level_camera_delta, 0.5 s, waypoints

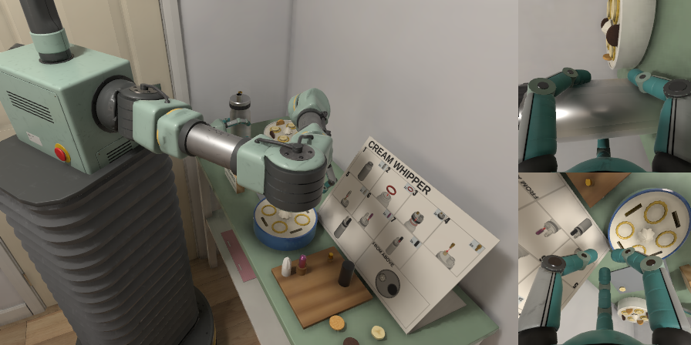R 159 616 720, 18 98 4, -73 11 67, 23, tips 0 -20 146, 17 9 147, -17 10 146. L -49 725 1191, 87 10 48, 16 86 -49, 78, tips 0 43 145, 30 -11 144, -55 -35 146. Base. Camera 813, 1 62 78, 100 -1 0

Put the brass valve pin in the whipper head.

R546585399494480521501t500500500i500500500m500500500 L500500500500500499485t499487497i472497490m546529491 B500500500
